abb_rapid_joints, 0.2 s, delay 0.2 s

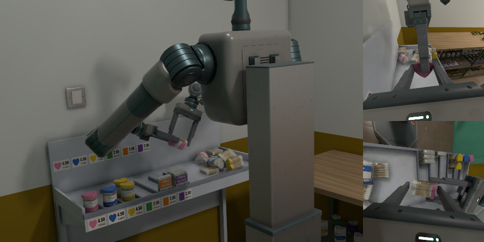R joints 76 40 -94 100 -84 56 -116, 587 -88 176, -5 48 -87, 17 87 47, 94. L joints 47 23 -57 81 -72 63 -59, 596 -63 181, -18 -88 -44, -98 11 18, 60. Torso joints 920. Base. Camera -991 999 630, 80 -56 -19, -58 -81 -5
T_ROB_R: MoveAbsJ [76.4,39.8,-93.6,100.2,-84.2,56.4,-115.9], vmax, fine, tool0;
T_ROB_R: g_MoveTo 93.8;
T_ROB_L: MoveAbsJ [47.4,23.3,-57.3,80.7,-71.9,62.7,-59.2], vmax, fine, tool0;
T_ROB_L: g_MoveTo 60.4;
Set_torso [920.3];
Set_base [0.0,0.0,0.0];

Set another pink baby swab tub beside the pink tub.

T_ROB_R: MoveAbsJ [79.1,43.7,-91.9,102.4,-81.5,58.9,-114.0], vmax, fine, tool0;
T_ROB_L: MoveAbsJ [47.3,23.4,-57.3,80.8,-71.8,62.7,-59.2], vmax, fine, tool0;
T_ROB_L: g_MoveTo 58.5;
Set_base [0.0,-0.1,0.0];
